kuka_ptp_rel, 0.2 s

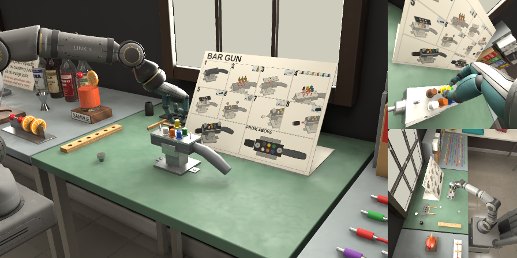R joints 46 12 8 91 -8 41 10, 451 -316 913, 0 0 -100, 71 -70 0, 4, tips 13 27 104, 13 49 105, 5 37 55. Torso joints 365. Base. Camera -295 -983 1284, 72 59 -37, 62 -78 -5

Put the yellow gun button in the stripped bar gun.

PTP_REL {A1 0.32, A2 0.32, A3 0.08, A4 0.52, A5 0.78, A6 -0.72, A7 -0.42}
GRIP(0.0)
